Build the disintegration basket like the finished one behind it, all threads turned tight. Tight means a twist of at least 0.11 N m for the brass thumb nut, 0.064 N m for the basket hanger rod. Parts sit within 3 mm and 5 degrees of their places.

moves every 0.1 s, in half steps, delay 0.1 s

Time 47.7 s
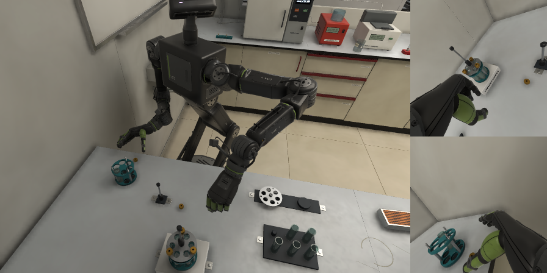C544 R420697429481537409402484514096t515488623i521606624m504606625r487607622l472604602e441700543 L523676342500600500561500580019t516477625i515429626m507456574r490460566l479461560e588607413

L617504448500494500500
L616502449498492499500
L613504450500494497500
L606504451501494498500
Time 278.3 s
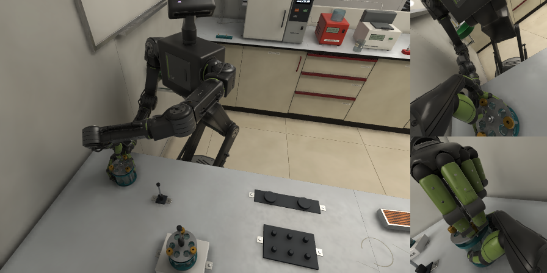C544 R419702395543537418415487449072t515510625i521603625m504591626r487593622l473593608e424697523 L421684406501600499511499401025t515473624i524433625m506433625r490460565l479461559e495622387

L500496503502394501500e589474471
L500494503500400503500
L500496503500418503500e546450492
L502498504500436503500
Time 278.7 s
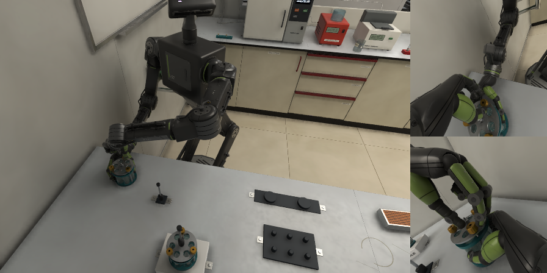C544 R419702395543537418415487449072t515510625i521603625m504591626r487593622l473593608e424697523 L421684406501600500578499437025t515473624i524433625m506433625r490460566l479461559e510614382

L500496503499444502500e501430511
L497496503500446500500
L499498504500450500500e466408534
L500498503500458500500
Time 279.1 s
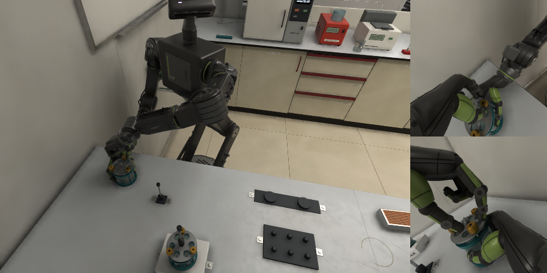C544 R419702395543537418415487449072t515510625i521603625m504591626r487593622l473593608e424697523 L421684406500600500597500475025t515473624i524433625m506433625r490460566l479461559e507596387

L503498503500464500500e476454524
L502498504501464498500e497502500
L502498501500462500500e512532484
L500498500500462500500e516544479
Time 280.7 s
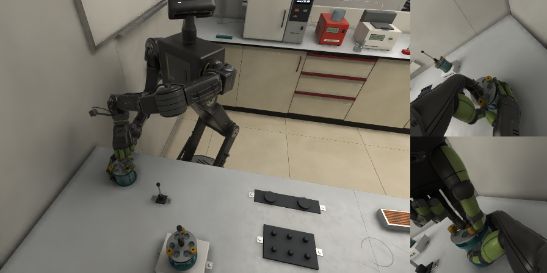C544 R419702395543537418415487449072t515510625i521603625m504591626r487593622l473593608e424698523 L421685405500600500477500597025t515473624i524433625m506433625r490460566l479461559e478610397

hold
hold
L502498501500500500500
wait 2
L502500501t500496500i500505500m500505500
hold
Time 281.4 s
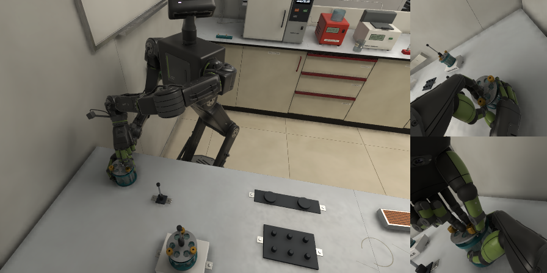C544 R419702395543537418415487449072t515510625i521603625m504591626r487593622l473593608e424698523 L421686405500600500473500596024t515473624i524434625m506434625r490460566l479461559e477610398

L503500503t500496500i500505500
Lt500496500i500505500m500505500
L502498501500504500500i500504500
Rt499525497 L502498501500508500500t500496500
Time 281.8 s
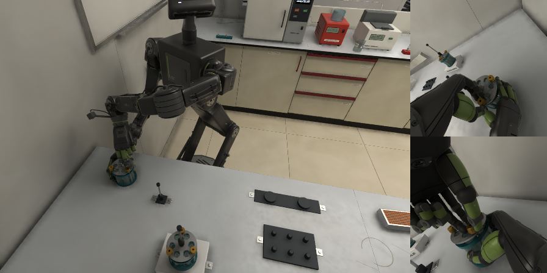C544 R419702395543537418415487449072t515510625i521603625m504591626r487593622l473593608e424698523 L422686405500600500474500597013t515468624i524439626m506440625r490460566l479461559e478610397

L500498503500520500500t500497499i499502499m500501499e510488495
L500498503500536500500t500492497i499504498m500503498r500500498l500500498
L502498501500556500500t501487495i498507497m500505497r500500497
L500498500499572502500l501500497e546478474
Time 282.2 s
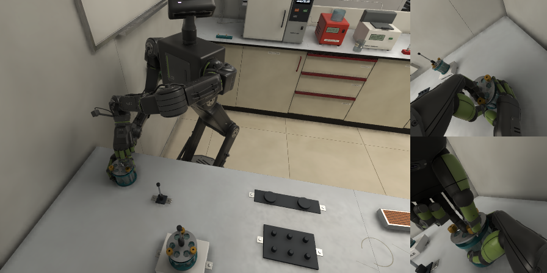C544 R419702395543536418415487449072t515510625i521603625m504591626r487593622l473593608e424697523 L422686406500600501501499600011t516466624i524440625m506441625r490460564l479460558e482608395

L500496500499588502500i499507498m500506498r500500497
L499496502500600500500r500500497l501499498
L499496502500606500500l500500498e579490468
L499496502499604502500i499506498r500500497l500500498
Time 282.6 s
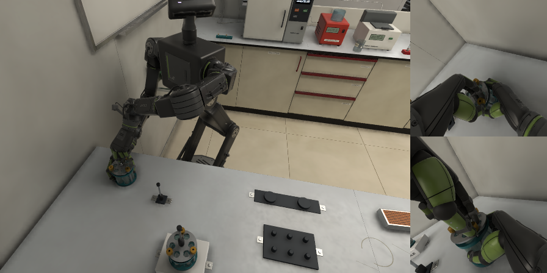C544 R419702395543537418415487449072t515510625i521603625m504591626r487593622l473593608e424697523 L421686405501600500567499574010t516467624i524441625m506442625r490460561l479460555e497604388

L500496503499602502500e571488479
L500498503500594500500t500487496m499504498r500499497l500499498
L499498504500576500500e519472503
L499496504502556501500e497462513
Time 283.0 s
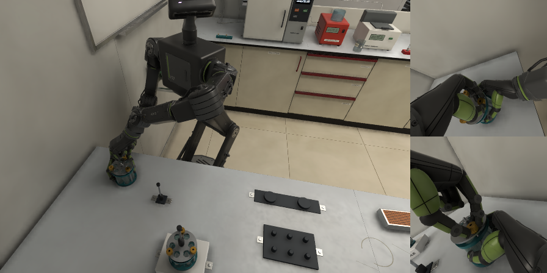C544 R419702395543537418415487449072t515510625i521603625m504591626r487593622l473593608e424697523 L422687406501600500599499515010t516467624i524441625m506442624r490459558l478459553e507600386

Rt500525497 L499496504502542501500r500499498l500499498
L497496503500538500500
L497496503499538502500e502514494
L497496503499540502500r500498499e525560474
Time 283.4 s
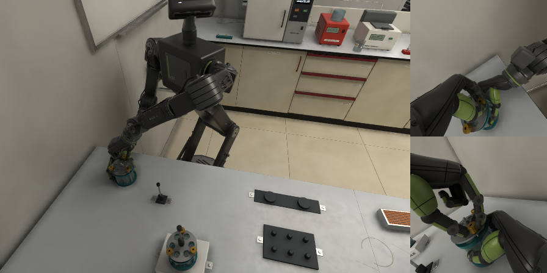C544 R419702395544537418415487449072t515510625i521603625m504591626r487593622l473593608e424697523 L421686406501600500599499485010t516467624i524442625m506442624r490458556l478458551e506596387

L499498502500546500500
L500498503500552500500
L500498503500556500500
L500498503500562500500
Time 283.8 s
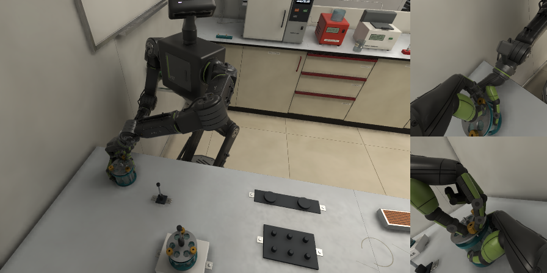C544 R419702395544537418415487449072t515510625i520604625m504591626r487593622l473593608e424697523 L421687406500600500586499449010t516467624i524442625m506442624r490457556l478458551e510613382

L500498506500578500500
L500498506500592500500e441548513
L500498506500600500500
L500498506500606500500
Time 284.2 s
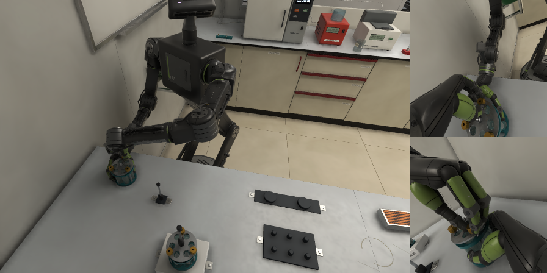C544 R419702395544537418415487449072t515510625i520604625m504591626r487593622l473593608e424697523 L421686406499600500538500407010t516467624i524441625m506442624r490457556l478458551e500623385

L500498506500608497500e396516547
Re505500497 L502498507500608497500t498488496
L503498505498608499500
L503500505498610499500
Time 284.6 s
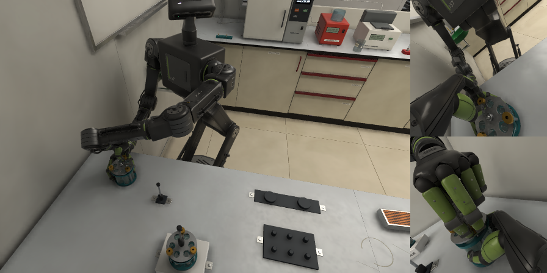C544 R419702395544537418415487449072t515510625i520603625m504591626r487593622l473593608e424697523 L421686405499600500460500408010t516466624i524441625m506442624r490457556l478458551e479625395

L503500505497608497500e426498560
L505498504497606497500
L505498504498594496500
L503498503498580496500e478490526
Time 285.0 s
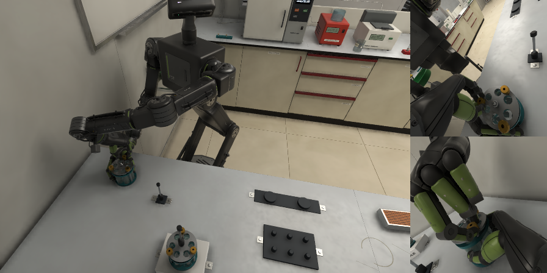C544 R419702395544536418415487449072t515510625i520603625m504591626r487593622l473593608e424697523 L421686406499600501408500462009t515466623i524441625m506442624r490457556l478458551e468623405

L504498501498560499500
L506498502498540499500
L504498501498522499500
hold
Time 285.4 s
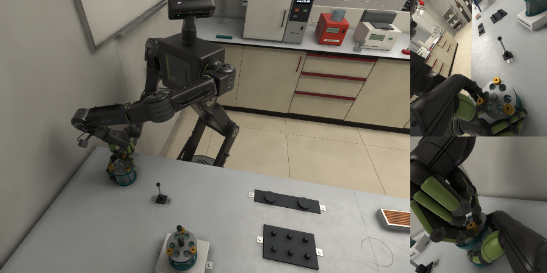C544 R419702395543537418415487449072t515510625i521603625m504591626r487593622l473593608e424698523 L421686406500600501400500493009t515466623i524441625m506442624r490457556l478458551e467621406

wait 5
L504500501
hold
hold
hold
hold
Rm500491499
L503498503500498500500t499493498i499503499m500503499
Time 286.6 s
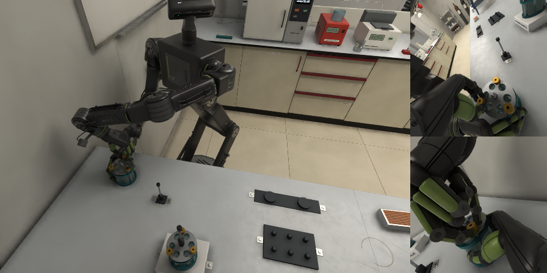C544 R419702395543536418415487449072t515510625i521603625m504591626r487593622l473593608e425698523 L421687406500600500400500494009t515466623i524441625m506442624r490457556l478458551e467621406

L503494503500492500500t500499500i500501500m500501500
L503494503500480500500t500502500i500498500m500498500
L503492503500462500500t500503500i500496500m500496500e501502498
L502492501500440500500t500504500i500495500m500495500e507506495
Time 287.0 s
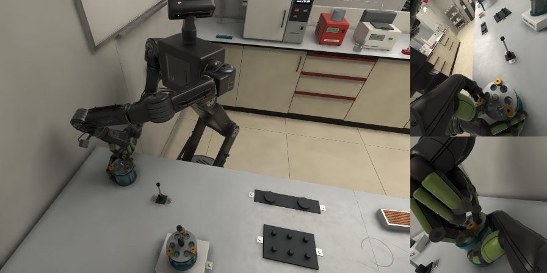C544 R419702395543537418415487449072t515510625i521603625m504591626r487593622l473593608e425698523 L421686406500600500402501478015t515469624i524439625m506440624r490457556l478458551e467622406

L503494500499412502500e521512479
L503496500500394500500i500497500m500497500r500501502l500501501
L503494500502388501500i500498500m500497500r500504504l501503503e555510449
L503494500502386501500t500501500i500498500r500501505l501502505
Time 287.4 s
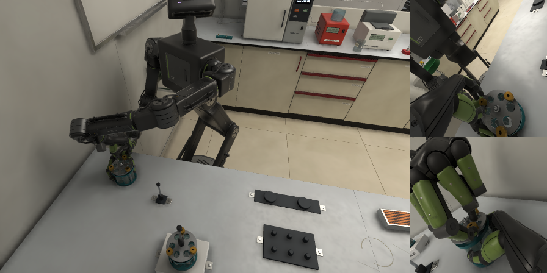C544 R419702395543536418415487449072t515510625i521603625m504591626r487593622l473593608e424698523 L421685406500600500443500418022t515472624i524435625m506435625r490458557l478460552e475624398

Rt500525497 L503494503500386500500r500501503e588498439
L502496501500386500500m501499500r500500506l500500502
L502498501500386503500l500500502e603486449
L502496501500388503500t500501500r500500505
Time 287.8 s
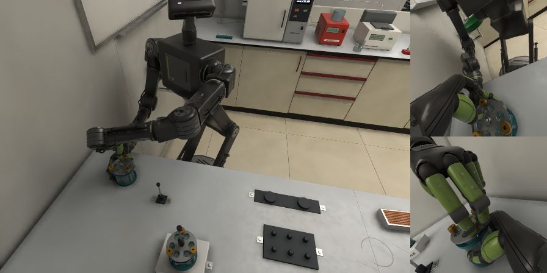C544 R419702395543537418415487449072t515510625i521603625m504591626r487593622l473593608e424698523 L421685406501600500526499403024t515472624i524434625m506434625r490460564l478461556e496623386

L502496501500396503500
L502496501500404503500l500500502e567460484
L500496503500422503500
L499496504500438503500e517448502
